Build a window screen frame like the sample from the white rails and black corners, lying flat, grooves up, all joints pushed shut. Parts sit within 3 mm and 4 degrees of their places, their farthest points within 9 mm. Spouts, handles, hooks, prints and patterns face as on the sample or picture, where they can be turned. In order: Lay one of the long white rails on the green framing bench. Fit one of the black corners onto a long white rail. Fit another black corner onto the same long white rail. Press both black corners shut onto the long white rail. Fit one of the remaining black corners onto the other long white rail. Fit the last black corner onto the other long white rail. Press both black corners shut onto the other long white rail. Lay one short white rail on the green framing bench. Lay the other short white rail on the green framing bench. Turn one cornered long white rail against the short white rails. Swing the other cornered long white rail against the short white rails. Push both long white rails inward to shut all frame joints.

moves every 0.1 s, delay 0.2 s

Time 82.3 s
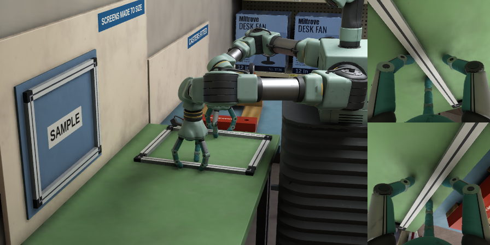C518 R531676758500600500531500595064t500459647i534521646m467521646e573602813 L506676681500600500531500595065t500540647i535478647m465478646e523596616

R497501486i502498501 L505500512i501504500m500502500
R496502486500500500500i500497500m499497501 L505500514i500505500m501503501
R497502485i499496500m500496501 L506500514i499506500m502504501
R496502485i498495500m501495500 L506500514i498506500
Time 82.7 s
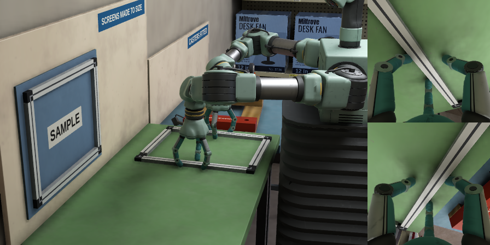C518 R530676755500600500531500595069t500461647i538523647m463523647e570602811 L507676684500600500531500595069t500539647i537476647m462477646e523596619

R496502483i497492500m502492500 L507501516i498508499m503507500
R495502482i495490500m504490500 L507501517i496511499m504509499
R495502481i495485499m505487500 L507501518i494512499m505511499
R495502481t500508498i494485498m505484498 L507501518i493514499m505516499
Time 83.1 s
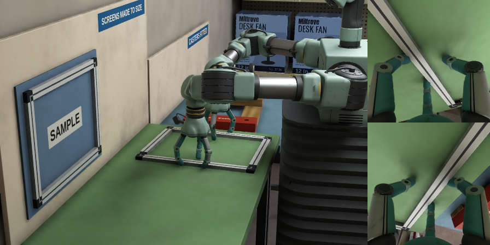C518 R529676752500600501532499595075t500461647i538530647m462531647e567602808 L508676687500600499530501595073t500539647i538472647m463472647e522596622

R495502482t500516496i482479495m517478495 L507500517i492517499m506519499
R496501483t500523492i472473489m528472489 L507500517t500497500i498515499m501516499
R496501484t500516494m527472490 L507500516t500488497i488519496m512519496
Rt500505498i479475493m522474493 Lt500480494i477525492m523526492
